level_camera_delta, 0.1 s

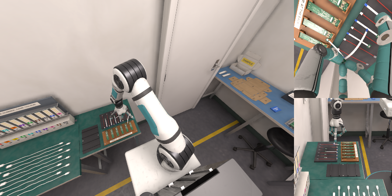R -220 828 472, 0 100 0, -1 0 100, 9, tips 0 -12 134, 94 -30 142, 7 10 134, -8 10 134, -101 -33 139. Base. Camera 1731, 0 77 63, 100 0 0

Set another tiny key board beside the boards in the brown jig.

R504503486500549501491t500505496i500500500m497496497r503496497l500500500 B500500500
